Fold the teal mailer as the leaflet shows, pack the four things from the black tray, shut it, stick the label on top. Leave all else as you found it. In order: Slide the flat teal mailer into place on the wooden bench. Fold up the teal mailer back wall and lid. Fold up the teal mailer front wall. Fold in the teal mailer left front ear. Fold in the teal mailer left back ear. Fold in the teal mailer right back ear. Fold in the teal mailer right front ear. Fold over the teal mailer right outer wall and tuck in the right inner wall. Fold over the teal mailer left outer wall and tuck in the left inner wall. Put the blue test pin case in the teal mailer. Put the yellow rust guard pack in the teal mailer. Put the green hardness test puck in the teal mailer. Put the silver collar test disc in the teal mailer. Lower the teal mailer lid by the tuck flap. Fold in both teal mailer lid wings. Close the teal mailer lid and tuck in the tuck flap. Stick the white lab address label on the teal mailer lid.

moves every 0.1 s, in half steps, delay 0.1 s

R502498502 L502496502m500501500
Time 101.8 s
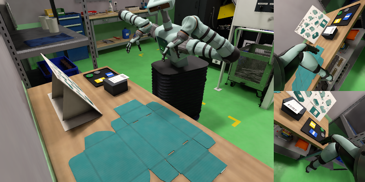C531 R491602566500600500406500466081t513490603i518589604m503590605e470546634 L546588481499600500594501535081t513510603i518411604m503411605e628585480

R500492502t500505501i500495501m500495500 L502492504t500494501i500506501m500506500
R500484504 L500484504t500489501i500511501m500512500
R502484504i500495501m500495500 L500484504t500488501i500512501m500512500
Rt500506500i500495500m500495500 Lt500488500i500511500m500512500
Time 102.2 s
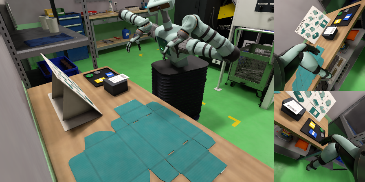C531 R491601566500600500406500466078t513494604i518584605m503585605e470545635 L546586481499600500594501535071t513502605i518420606m504419605e628584480

Ri500495500m500495500 Lt500489500i500510500m500511500
Rt500505500i500496500m500495500 Lt500496500i500502500m500502500
Rt500505500i500496500m500495500 Lt500498500i500500499m500501500
Rt500506500i500496500m500495500 Li500500499m500501500
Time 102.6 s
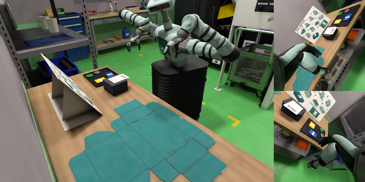C531 R491600566500600500406500466067t513500604i518579606m503580605e471545635 L546586481499600500594501535051t513492605i518429606m504428605e628584480

Rt500506500i500496500m500495500 Lt500495500i500504500m500503500
R502496504t500505500i500496500m500495500 L502492504t500498500
R502494504t500505500i500496500m500495500 Lt500498500
Rt500505500i500496500m500495500 Lm500501500
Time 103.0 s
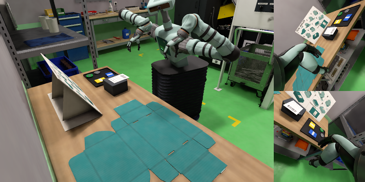C531 R491600566500600500406500466054t513506604i518573605m504573605e471545635 L546585481499600500594501535046t513490605i518431605m504431605e628584480

Rt500505500i500496500m500495500 L502496504m500501500
R500498504t500505500i500496500m500495500
Rt500504500i500495500m500495500
Rt500504500i500495500m500495500
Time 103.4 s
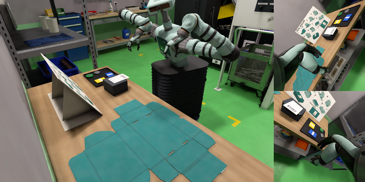C531 R491600566500600500406500466043t513512604i518569605m504567605e471545635 L546585481499600500594501535045t513489605i518432605m504431605e628583480

Rt500504500i500495500m500495500
R502496502t500504500i500495500m500495500
R502488502t500504500i500495500m500495500e508484503 L504488504e506486503
R504472504498500502500t500504500i500494500m500495500e519458508 L504474504498500502500e515464509
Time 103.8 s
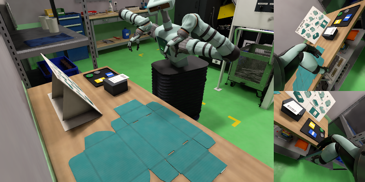C531 R491600566500600500406500466033t513516604i518562606m504561605e471545635 L546585481499600500594500535045t513489605i518432605m504432605e628583480

R507458505t500504500i500494500m500495500e527440512 L507458505e519444508
R507450505t500504500i500494500m500495500e527434512 L507450505e515434507
R502444504t500504500i500494500m500495500e527436514 L504444504e510432501
R498448502500500500500t500504500i500494500m500495500e525440512 L500448502e506438499
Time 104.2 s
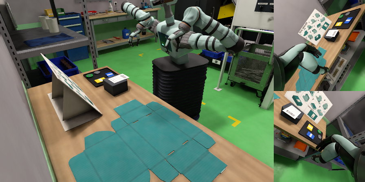C531 R492590567499600500406499466022t513521604i517555606m504555605e477532638 L547575482498600500594502535045t513489605i518432605m504432605e631572482

R498456502t500504500i500494500m500495500e521448508 L498456502e506446499
R500460502t500504500i500494500m500495500e517454506 L500458502e506450499
R500460502t500505500i500494500m500495500e516454504 L500458504e506450499
R500460502t500505500i500493500m500495500e516454504 L500458504e506452499
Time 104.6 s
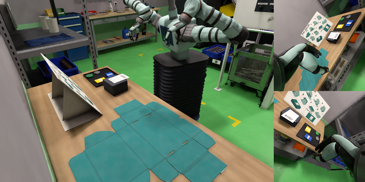C531 R491580566499600500406499466011t513525605i518548606m504549605e482519640 L547566482499600500594501535045t513489605i518432605m504432605e633559482

R502460504t500505500m500495500e516456504 L502460502e504454498
R500462504t500505500i500496499m500495500e514456503 L500462502e504456498
R500460502t500505500e516454502 L498458502e504452498
R498462502t500505500e516454502 L498458502500500500500e502452498
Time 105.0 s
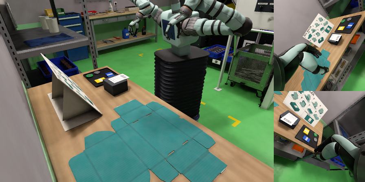C531 R491571567499600500406499466000t513531605i518542605m504543606e486509642 L547557482498600500594502535045t513489605i518432605m504432605e634549482

R498462502500500498500e514456503 L500460502e500456498
R500468502t500505498i500496499m500498499e512458499 L500466502e502460498
R500480502t501509497i499493498m500497499e510468497 L498480502e502470498
R498492502t500504498i500496499m500499499e506486497 L498492502500500498500e498486496
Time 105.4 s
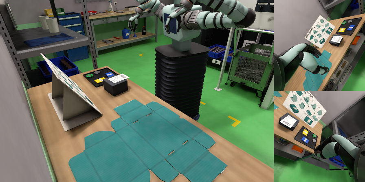C531 R491564566500600500406500466000t513534605i518542606m504541605e489499642 L546550481499600500594501535045t513489605i518432605m504432605e634539481

hold
Ri500497499
hold
hold
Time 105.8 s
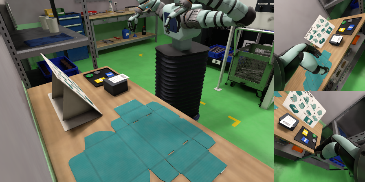C531 R490565566500600500406500466000t513534604i518542605m504541605e490497642 L546550481500600500594500535045t513489605i518432605m504432605e634537481

R504496504500500500500
R508500501500500496500
R520510498495502484500 L502496504
R537522492491502469500e482524502
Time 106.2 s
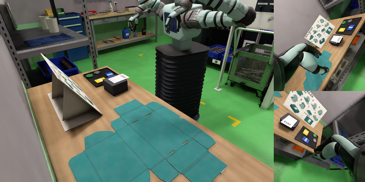C531 R492565566503600499406503466000t513534604i518542605m504541605e489497642 L546550481500600500594500535045t513489605i518432605m504432605e634537481

R557530489488504453500e478532502
R577530485482510439500e469548507
R597522481479516424500e463566508
R606504476475522408500m500499500e459580514
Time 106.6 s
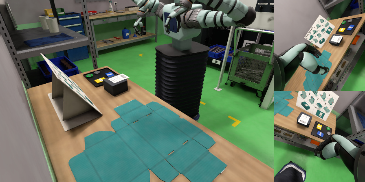C531 R507572562541591488412535469000t512534604i518542605m504541605e484505642 L546550481500600500594500535045t513489605i518432605m504432605e634537481

R610478472474530392500e458594522
R598444471477538378500e461606530
R572412471479546365500e467616537
R529386471484554355500e476626542
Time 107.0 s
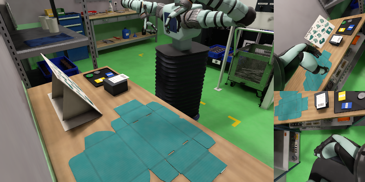C531 R531563554587528458460588476000t512534604i518542605m504541605e476524646 L546550481500600500594500535045t513489605i518432605m504432605e634537481

R476372476492560344500e487636549
R415378488497560336500e499642556
R358402503500560331500e516642561
R315448523504558331500e530640563
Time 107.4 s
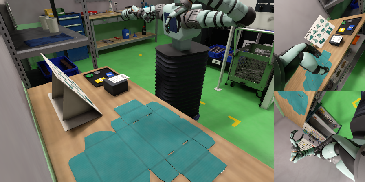C531 R519534548535443426557576468000t512534604i518542605m504541605e473550657 L546550481500600500594500535045t513489605i518432605m504432605e634537481

R291502546506556331500
R287558568507552333500
R308604590503548339500e570614566
R341640607502546347500e578602563
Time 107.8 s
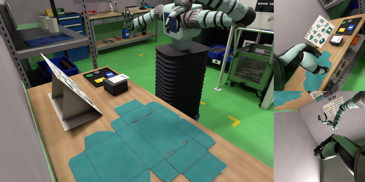C531 R471540559436471429577480439000t512534604i518542605m504541605e481576672 L546550481500600500594500535045t513489605i518432605m504432605e634537481

R384660613503544359500e580584561
R426664615502540371500e579568555
R462654612499536386500e577554551
R490638603501532400500e572542543
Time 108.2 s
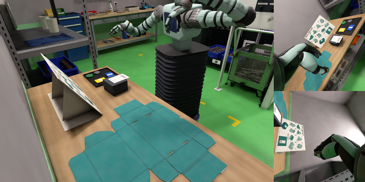C531 R448577584429550451506435424000t512534604i518542605m504541605e497593687 L546550482500600500594500535045t513489605i518432605m504432605e634537481

R509618592502528413500e564532536
R519592577502524432500e553522531
R522568560501518448500e540514524
R518544543501512464500e528508516
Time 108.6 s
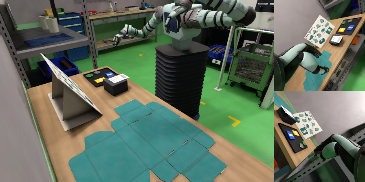C531 R450602603462584462455447428000t512534604i518542605m504541605e512600696 L546550482500600500594500535045t513489605i518432605m504432605e634537481

R512524523502508480500
R507508509
hold
hold
